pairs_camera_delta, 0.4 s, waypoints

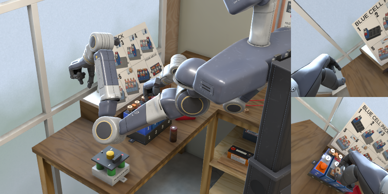R 26 25 1714, -1 86 52, -80 -32 51, 7, tips 16 32 124, 16 63 125, 7 45 62, -11 43 56, -22 42 51. L -231 -54 1542, -1 85 52, 78 34 -52, 14, tips 15 -26 125, 15 -67 125, 6 -44 74, -10 -40 66, -22 -39 59. Base. Camera 1085, 1 -85 -52

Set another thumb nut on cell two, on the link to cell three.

R: position x=+3 y=+9 z=+5 grip=-7 thumb thumb_x=+1 thumb_y=+9 thumb_z=-2 index index_x=+1 index_y=-10 index_z=-3 middle middle_x=+0 middle_y=+0 middle_z=+0 ring ring_x=+0 ring_y=+0 ring_z=+0 little little_x=+1 little_y=-1 little_z=+0 | L: position x=+0 y=+0 z=+0 thumb thumb_x=+0 thumb_y=+0 thumb_z=+0 index index_x=+0 index_y=+0 index_z=+0 middle middle_x=+0 middle_y=+0 middle_z=+0 ring ring_x=+0 ring_y=+0 ring_z=+0 little little_x=+0 little_y=+0 little_z=-1 | base forward=+0 left=+0 turn_left=+0.0
